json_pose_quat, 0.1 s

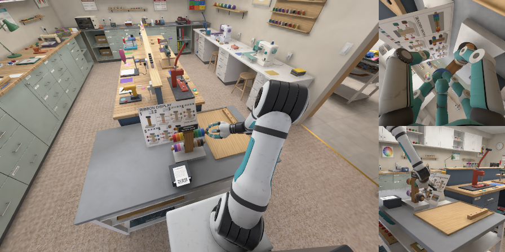R 553 -120 195, 52 71 -47, -80 60 1, 39, tips 0 -53 147, 50 -17 147, 4 7 146, 13 -17 94, -8 -2 146. Base. Camera 20 160 844, 67 -19 -71, -28 -96 0
{"arm": {"position": [0.553, -0.120, 0.195], "rotation": [0.457, -0.381, 0.769, 0.234], "gripper": 0.039, "thumb": [0.000, -0.053, 0.147], "index": [0.050, -0.017, 0.147], "middle": [0.004, 0.007, 0.146], "ring": [0.013, -0.017, 0.094], "little": [-0.008, -0.002, 0.146]}, "base": [0.000, 0.000, 0.000]}

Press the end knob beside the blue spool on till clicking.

{"arm": {"position": [0.553, -0.118, 0.195], "rotation": [0.457, -0.382, 0.768, 0.236], "gripper": 0.042, "index": [0.051, -0.017, 0.147], "middle": [0.000, 0.013, 0.147], "ring": [0.013, -0.017, 0.093], "little": [-0.012, 0.005, 0.146]}}
